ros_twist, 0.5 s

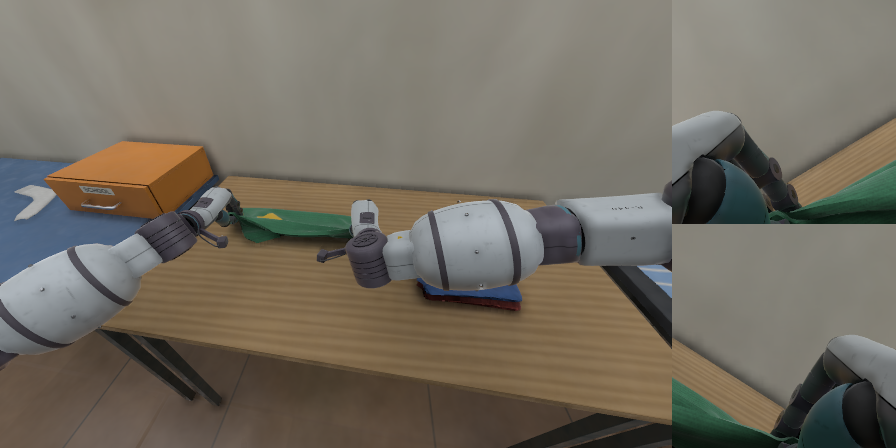R 777 15 875, 58 1 -81, 81 1 58, 0, tips 19 47 153, 28 63 155, 5 62 154. L 779 400 879, 58 4 -81, -81 -5 -58, 0, tips 19 -47 153, 33 -63 155, 5 -63 154. Base. Head 8 40. Camera 238 12 1337, 76 11 -64, 14 -99 0

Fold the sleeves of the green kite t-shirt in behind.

right_twist: {linear: {x: -0.032, y: 0.000, z: -0.027}, angular: {x: 0.01, y: -0.04, z: 0.00}}
right_gripper: {position: 0.000}
right_thumb: {thumb_x: 0.000, thumb_y: 0.000, thumb_z: 0.000}
right_index: {index_x: 0.000, index_y: 0.000, index_z: 0.000}
right_middle: {middle_x: 0.000, middle_y: 0.000, middle_z: 0.000}
left_twist: {linear: {x: -0.032, y: -0.001, z: -0.027}, angular: {x: 0.00, y: -0.04, z: 0.02}}
left_gripper: {position: 0.000}
left_thumb: {thumb_x: 0.000, thumb_y: 0.000, thumb_z: 0.000}
left_index: {index_x: 0.000, index_y: 0.000, index_z: 0.000}
left_middle: {middle_x: 0.000, middle_y: 0.000, middle_z: 0.000}
cmd_vel: {linear: {x: 0.000, y: 0.000}, angular: {z: 0.000}}
head: {pan: 0.00, tilt: 0.00}
